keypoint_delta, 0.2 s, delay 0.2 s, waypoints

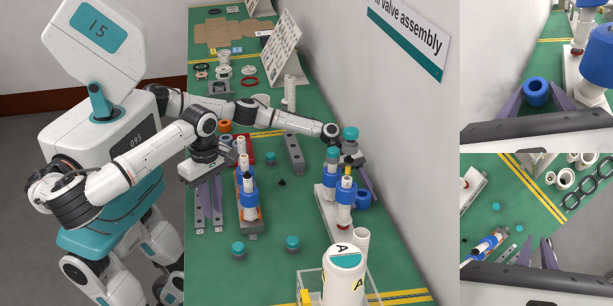R -104 731 804, 0 100 0, -75 0 -66, 21. L 350 970 1062, 29 54 -79, -94 0 -35, 67. Base. Camera 994, -5 57 82, 100 8 0

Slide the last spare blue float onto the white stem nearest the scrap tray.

R499500500501500499501500499 L499495502516500506483500494 B500500500
